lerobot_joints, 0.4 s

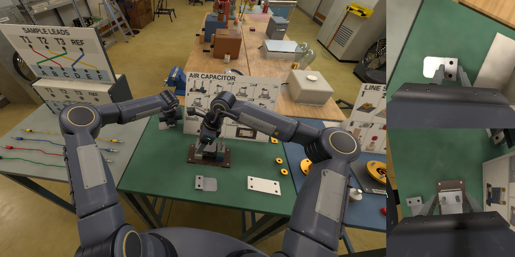R joints 13 65 74 88 115 -79 -21, 473 42 90, 0 30 -95, 100 -1 0, 69. L joints 22 56 46 78 100 -63 63, 643 213 19, 35 12 -93, 32 -95 0, 32. Torso joints 496. Base. Camera 53 12 630, 68 10 -73, 14 -99 0
{"right_j1.pos": 13.2, "right_j2.pos": 65.2, "right_j3.pos": 74.3, "right_j4.pos": 88.2, "right_j5.pos": 115.1, "right_j6.pos": -78.8, "right_j7.pos": -21.1, "right_grip.pos": 63, "left_j1.pos": 22.0, "left_j2.pos": 56.0, "left_j3.pos": 46.5, "left_j4.pos": 78.0, "left_j5.pos": 99.8, "left_j6.pos": -63.5, "left_j7.pos": 62.7, "left_grip.pos": 29, "t1.pos": 495.9, "forward.pos": 0.0, "left.pos": 0.0, "turn_left.pos": 0.0}

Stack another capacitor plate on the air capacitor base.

{"right_j1.pos": 12.9, "right_j2.pos": 64.6, "right_j3.pos": 74.8, "right_j4.pos": 87.6, "right_j5.pos": 115.8, "right_j6.pos": -79.7, "right_j7.pos": -21.3, "right_grip.pos": 63, "left_j1.pos": 22.0, "left_j2.pos": 55.9, "left_j3.pos": 46.5, "left_j4.pos": 78.1, "left_j5.pos": 99.8, "left_j6.pos": -63.5, "left_j7.pos": 62.8, "left_grip.pos": 17, "t1.pos": 495.9, "forward.pos": 0.0, "left.pos": 0.0, "turn_left.pos": 0.0}
